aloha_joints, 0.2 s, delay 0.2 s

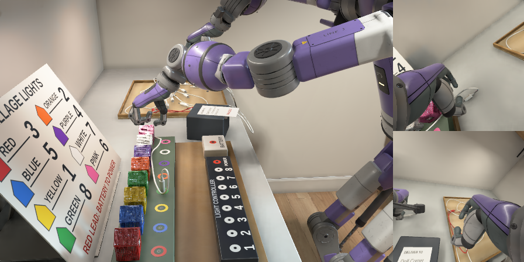R joints 131 64 -107 127 -126 81 -73, 500 -243 187, 10 14 -98, 81 -59 0, 12, tips 17 28 107, 18 66 107, 6 43 74, -10 40 66. L joints 95 -3 -79 54 33 -67 62, 645 -92 49, 0 0 -100, -100 2 0, 13, tips 17 -27 106, 17 -67 107, 6 -43 74, -10 -41 66. Torso joints 421. Base. Camera 546 892 465, -3 -92 -40, -100 4 -1
[1.660, -0.055, -1.380, 0.939, 0.581, -1.161, 1.083, 0.14, 0.017, -0.027, 0.106, 0.017, -0.067, 0.107, 0.006, -0.043, 0.074, -0.010, -0.041, 0.066, 2.279, 1.111, -1.872, 2.211, -2.208, 1.414, -1.266, 0.12, 0.017, 0.028, 0.107, 0.018, 0.066, 0.107, 0.006, 0.043, 0.074, -0.010, 0.040, 0.066, 0.421, 0.000, 0.000, 0.000]

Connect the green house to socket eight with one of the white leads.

[1.625, -0.083, -1.449, 0.830, 0.597, -1.025, 1.066, 0.19, 0.017, -0.023, 0.106, 0.017, -0.070, 0.107, 0.006, -0.043, 0.074, -0.010, -0.040, 0.065, 2.278, 1.110, -1.873, 2.211, -2.208, 1.414, -1.266, 0.13, 0.017, 0.028, 0.107, 0.017, 0.066, 0.107, 0.006, 0.043, 0.074, -0.010, 0.040, 0.066, 0.421, 0.000, 0.000, 0.000]
